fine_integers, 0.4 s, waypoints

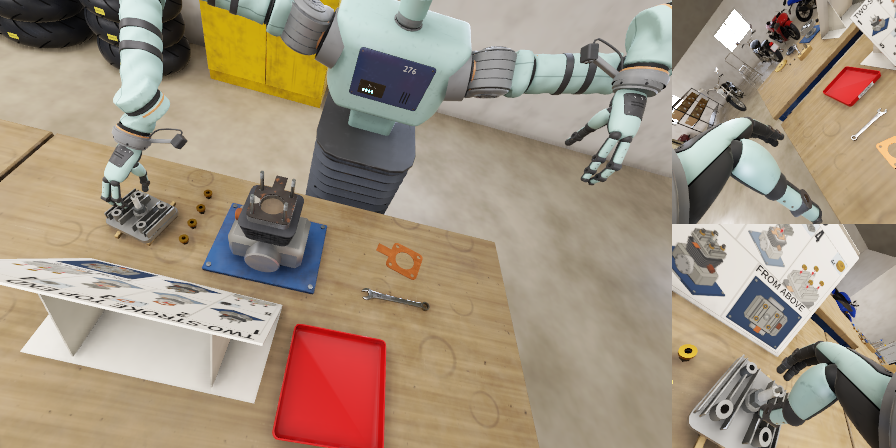R 490 -495 96, 0 0 -100, 94 -34 1, 43, tips 13 11 105, 20 67 105, 5 67 105. L 391 328 397, 0 0 -100, -100 0 0, 81, tips 13 10 103, 18 -89 104, 3 -90 105. Base. Camera 868 -106 665, -60 8 -79, -14 97 20
49017,-49506,9586,25697,17959,19,4272,1314,1147,10465,2007,6674,10530,546,6683,10525,39114,32843,39692,22208,-22202,-38,8060,1272,1031,10332,1783,-8903,10426,340,-8952,10525,0,0,0

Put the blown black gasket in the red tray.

47986,-47952,16662,26999,17627,-823,4263,1333,1137,10464,1988,6694,10524,559,6634,10514,39099,32838,39703,22202,-22197,-18,8060,1270,1031,10332,1783,-8903,10426,340,-8952,10525,-7,-6,-3
